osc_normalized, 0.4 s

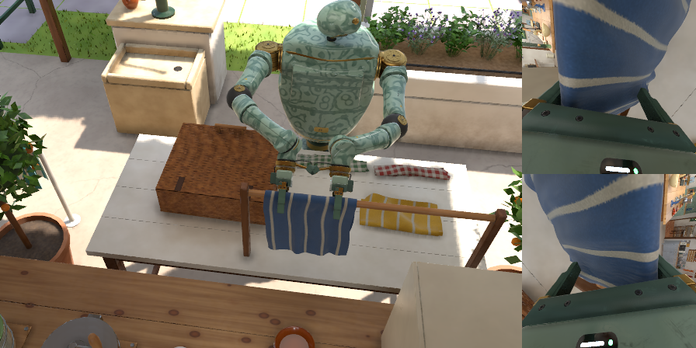R 737 -109 281, 77 1 -64, 64 -1 77, 110. L 738 60 281, 77 -1 -64, -64 0 -77, 110. Base. Camera 1697 -39 1474, -68 -10 -73, -14 99 0

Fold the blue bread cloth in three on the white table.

[0.034, 0.002, -0.031, 0.000, 0.000, 0.000, -1.00, 0.036, 0.000, -0.028, 0.000, 0.000, 0.000, -1.00, 0.000, 0.000, 0.000]
